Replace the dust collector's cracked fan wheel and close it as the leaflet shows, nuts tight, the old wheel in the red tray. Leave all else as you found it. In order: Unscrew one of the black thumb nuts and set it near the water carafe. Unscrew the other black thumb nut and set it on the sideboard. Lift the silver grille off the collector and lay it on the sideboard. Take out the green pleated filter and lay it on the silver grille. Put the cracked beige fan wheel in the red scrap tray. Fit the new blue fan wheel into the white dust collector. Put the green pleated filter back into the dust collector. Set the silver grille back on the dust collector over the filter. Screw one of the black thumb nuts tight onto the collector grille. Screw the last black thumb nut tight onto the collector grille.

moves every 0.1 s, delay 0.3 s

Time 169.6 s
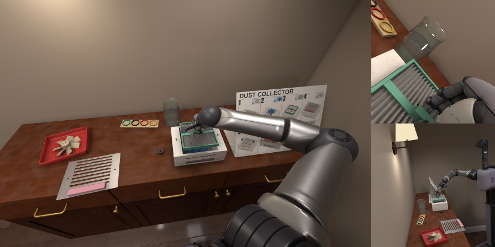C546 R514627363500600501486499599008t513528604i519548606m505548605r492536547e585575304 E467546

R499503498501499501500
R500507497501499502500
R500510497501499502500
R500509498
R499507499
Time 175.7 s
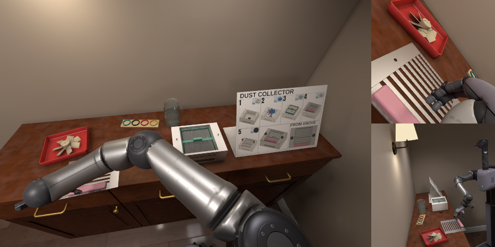C546 R404646310500600500478500597040t513513604i519565606m505565605r492534555e480578303 E467546

hold
hold
R501499500
hold
hold
R501499499
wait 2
R501508500
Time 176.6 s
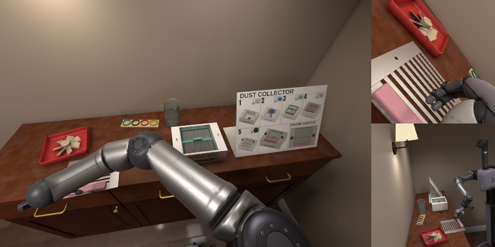C546 R404647310500600500478500597040t513513604i519565606m505565605r492534555e480578304 E467546

R501517500
R500523500
R500522500
R500514499
hold
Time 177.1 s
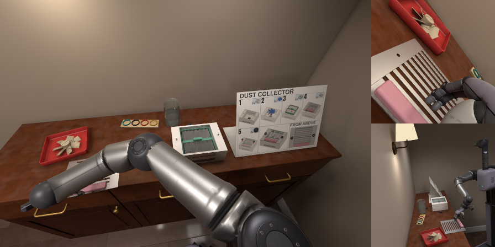C546 R404651311500600500478500598040t513513604i519565606m505565605r492534555e479580303 E467546

R500501499
hold
hold
Rt500504500i500495500m500496500
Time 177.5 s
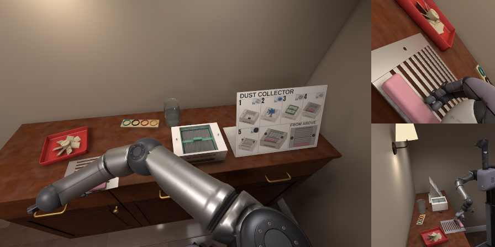C546 R404655311500600500478500597040t513513604i519565606m505565605r492534555e479583302 E467546

Rt500505500m500495500
Ri500495500m500495500
Rt500504500i500494500m500495500
Rt500503500i500494500m500495500
Rt500503500i500494500m500495500
Rt500504500i500494500m500495500
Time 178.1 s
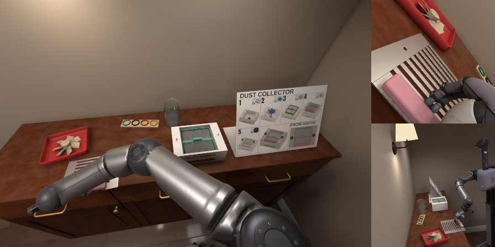C546 R404655311500600500478500597030t513517604i519560606m505560605r492534555e479583302 E467546

Ri500499500m500495500
Ri500496499m500498499
Rt501513497i499492497m500494497r500500499
Rt502522493i498487496m500490495r500500497
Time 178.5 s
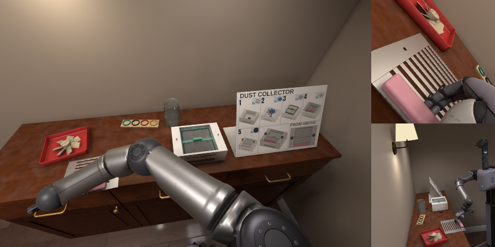C546 R404655311500600500478500597022t513520605i520555606m505555606r492534555e479583302 E467546

Rt502525491i498487495m500489495
Rt502526491i498486495m500488495
R501498499502499501500t502525491m499488495r500500498
R501497499504499501500r500500498
R501494499505500501500r500500498
R500488498504500501500
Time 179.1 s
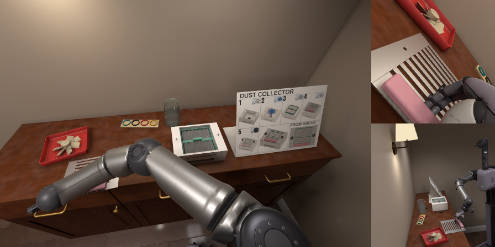C546 R404655311500600500478500597019t513522604i519553605m506554605r492534552e479583302 E467546

R500478498503500501500r500500498
R500466499e504483506
R501451500e507475508
R504440500r500501498e510470510
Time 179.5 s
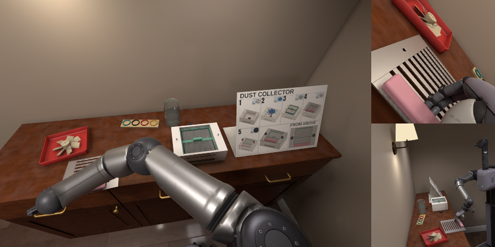C546 R404654311499600504477495597019t513522604i519554605m505554605r492534550e479581302 E467546

R515437504e519464516
R528442507500501500500
R545458512
R557474516500502499500r500501500
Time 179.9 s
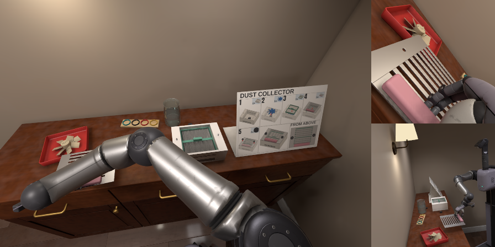C546 R404639311498600506477494597019t513522604i519554606m505554605r492534548e481573305 E467546

R565488518
R568495519500502499500
R569498519
R569500519500502500500e564496520
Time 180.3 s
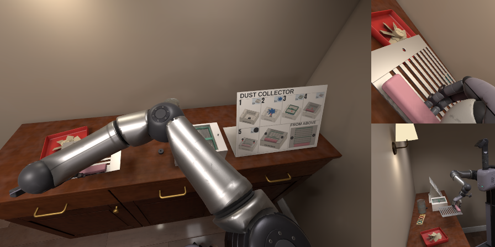C546 R417623315498600506478494597019t513522604i519554606m505554605r492535547e493562314 E467546

R568500519e566499515
R568500518500502499500e568501510
R567499518e570502504
R567500518500502499500
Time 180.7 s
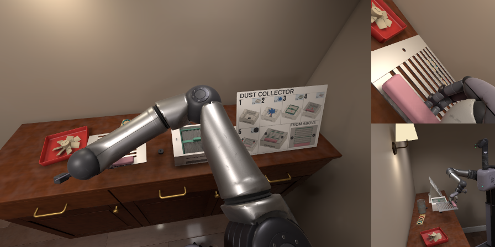C546 R440622322498600506480494598019t513522604i519554606m505554605r492536547e514558322 E467546

R567500519
R567500518501502500500
R567499518
R566499517500502499500
